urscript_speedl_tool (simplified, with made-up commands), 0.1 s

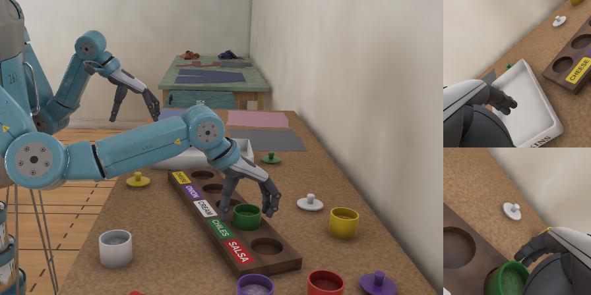R 63 407 791, -1 100 0, 93 0 36, 80, tips 15 -1 124, 21 94 126, 4 94 126. L -235 310 1158, 0 100 0, -98 0 -20, 96, tips 15 12 123, 21 -106 124, 4 -106 125. Base. Camera 458, 1 32 95, 100 -3 0

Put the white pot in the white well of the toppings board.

right: speedl(in_tool([0.002, -0.005, -0.110, 0.00, 0.00, 0.00]), a=5)
right: rq_move(43)
right: set_thumb([0.000, 0.000, 0.000])
right: set_index([0.000, 0.000, 0.000])
right: set_middle([0.000, 0.000, 0.000])
left: speedl(in_tool([0.000, 0.000, 0.000, 0.00, 0.00, 0.00]), a=5)
left: rq_move(0)
left: set_thumb([0.000, 0.000, 0.000])
left: set_index([0.000, 0.000, 0.000])
left: set_middle([0.000, 0.000, 0.000])
set_base([0.000, 0.000, 0.00])
